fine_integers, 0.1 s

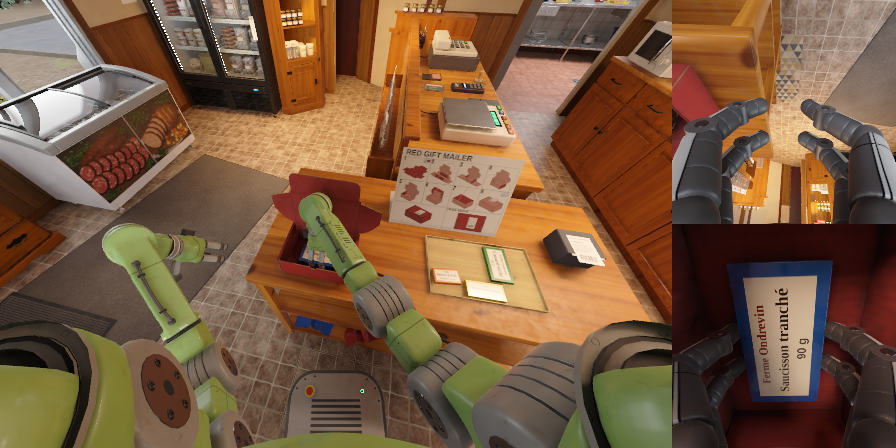R 529 56 887, 0 -1 -100, -97 22 0, 75, tips 19 -47 147, 18 44 146, -18 44 146, -18 -46 146. L 477 381 999, 47 -15 -87, 23 97 -5, 30, tips 18 23 147, 18 -23 147, -18 -23 147, -18 23 147. Base. Head 0 52. Camera 110 2 1603, 62 0 -79, 0 -100 0
52945,5558,88654,19516,-24510,77,7493,1861,-4693,14688,1842,4400,14644,-1842,4408,14642,-1842,-4632,14637,47726,38098,99949,2880,26196,-1412,2976,1821,2294,14693,1842,-2282,14655,-1842,-2272,14652,-1842,2284,14664,0,0,0,2,9021

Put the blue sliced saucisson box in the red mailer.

52938,5567,87884,19567,-24563,13,6007,1862,-4119,14681,1842,3160,14547,-1842,3158,14547,-1842,-3063,14537,47691,38110,99955,2881,26196,-1418,2963,1822,2301,14691,1842,-2341,14662,-1842,-2298,14691,-1842,2343,14674,-1,-3,-2,6,9021
